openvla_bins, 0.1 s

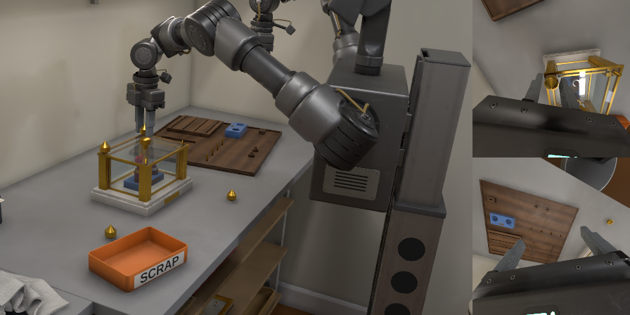R 64 -254 1669, -8 93 34, 23 35 -91, 110. L -249 -74 1516, -9 93 35, 70 31 -65, 33. Base. Camera 1423, 8 -93 -35

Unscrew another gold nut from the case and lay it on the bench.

128 128 128 128 128 128 255 128 128 128 123 161 140 78 128 128 128
